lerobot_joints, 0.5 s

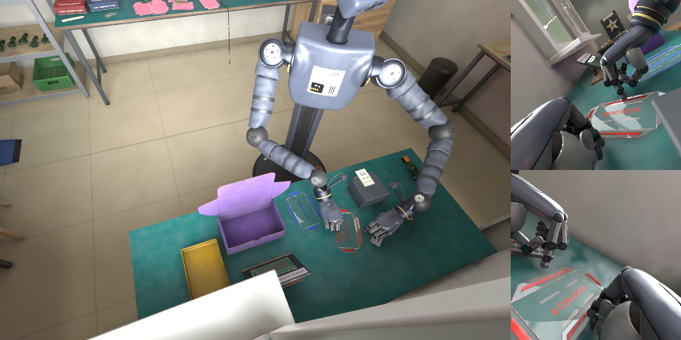R joints 41 4 -67 78 5 -42 52, 570 156 792, 23 32 -92, 83 42 36, 0, tips 21 44 80, 17 47 124, 6 44 75, -10 41 66, -22 39 60. L joints 35 60 -57 83 132 -31 -72, 558 278 798, 21 -36 -91, -64 65 -41, 0, tips 22 -44 80, 17 -48 125, 6 -44 74, -10 -40 66, -22 -39 60. Torso joints 675. Base. Camera 1010 -158 1784, -54 -5 -84, -18 98 6
{"right_j1.pos": 40.7, "right_j2.pos": 4.1, "right_j3.pos": -66.8, "right_j4.pos": 78.4, "right_j5.pos": 5.0, "right_j6.pos": -42.1, "right_j7.pos": 51.6, "right_grip.pos": 0, "right_thumb_x.pos": 20.9, "right_thumb_y.pos": 44.0, "right_thumb_z.pos": 80.3, "right_index_x.pos": 17.3, "right_index_y.pos": 47.4, "right_index_z.pos": 124.4, "right_middle_x.pos": 6.1, "right_middle_y.pos": 43.7, "right_middle_z.pos": 74.5, "right_ring_x.pos": -10.2, "right_ring_y.pos": 40.7, "right_ring_z.pos": 66.0, "right_little_x.pos": -22.2, "right_little_y.pos": 38.7, "right_little_z.pos": 59.8, "left_j1.pos": 35.4, "left_j2.pos": 60.1, "left_j3.pos": -56.6, "left_j4.pos": 82.6, "left_j5.pos": 132.3, "left_j6.pos": -31.4, "left_j7.pos": -72.3, "left_grip.pos": 0, "left_thumb_x.pos": 21.5, "left_thumb_y.pos": -43.8, "left_thumb_z.pos": 80.5, "left_index_x.pos": 17.1, "left_index_y.pos": -48.1, "left_index_z.pos": 124.6, "left_middle_x.pos": 5.8, "left_middle_y.pos": -43.7, "left_middle_z.pos": 74.4, "left_ring_x.pos": -9.9, "left_ring_y.pos": -40.5, "left_ring_z.pos": 66.2, "left_little_x.pos": -22.2, "left_little_y.pos": -38.7, "left_little_z.pos": 59.8, "t1.pos": 675.3, "forward.pos": 0.0, "left.pos": 0.0, "turn_left.pos": 0.0}

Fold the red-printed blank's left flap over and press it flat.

{"right_j1.pos": 40.6, "right_j2.pos": 3.5, "right_j3.pos": -67.2, "right_j4.pos": 76.0, "right_j5.pos": 5.3, "right_j6.pos": -41.2, "right_j7.pos": 51.4, "right_grip.pos": 0, "right_thumb_x.pos": 21.4, "right_thumb_y.pos": 44.1, "right_thumb_z.pos": 80.5, "right_index_x.pos": 16.2, "right_index_y.pos": 52.9, "right_index_z.pos": 126.4, "right_middle_x.pos": 6.1, "right_middle_y.pos": 43.5, "right_middle_z.pos": 74.8, "right_ring_x.pos": -10.3, "right_ring_y.pos": 40.7, "right_ring_z.pos": 65.9, "right_little_x.pos": -22.5, "right_little_y.pos": 39.0, "right_little_z.pos": 59.2, "left_j1.pos": 35.4, "left_j2.pos": 58.2, "left_j3.pos": -56.9, "left_j4.pos": 81.3, "left_j5.pos": 131.2, "left_j6.pos": -31.0, "left_j7.pos": -72.1, "left_grip.pos": 0, "left_thumb_x.pos": 21.5, "left_thumb_y.pos": -43.9, "left_thumb_z.pos": 80.6, "left_index_x.pos": 17.1, "left_index_y.pos": -47.1, "left_index_z.pos": 124.6, "left_middle_x.pos": 5.8, "left_middle_y.pos": -43.7, "left_middle_z.pos": 74.3, "left_ring_x.pos": -9.9, "left_ring_y.pos": -40.7, "left_ring_z.pos": 66.6, "left_little_x.pos": -22.5, "left_little_y.pos": -39.0, "left_little_z.pos": 59.2, "t1.pos": 674.5, "forward.pos": 0.0, "left.pos": 0.0, "turn_left.pos": 0.0}
